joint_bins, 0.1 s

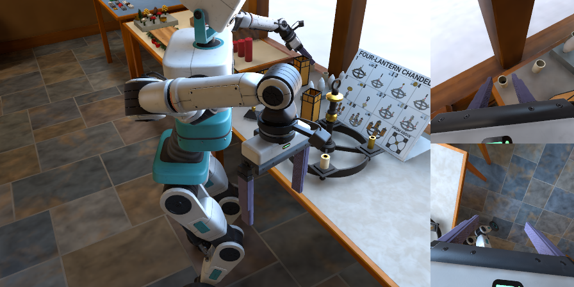R joints 30 127 -24 81 -60 105 -152, 234 -619 1145, 0 0 -100, -77 -64 0, 128. L joints 83 77 -109 47 -43 36 -45, 538 725 846, 66 7 -75, 11 -99 0, 53. Torso joints 326. Base. Camera 171 -1184 1701, -7 81 -59, 100 5 -5

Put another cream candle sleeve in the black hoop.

128 128 128 128 128 128 128 255 119 123 131 120 138 127 120 105 128 128 128 128
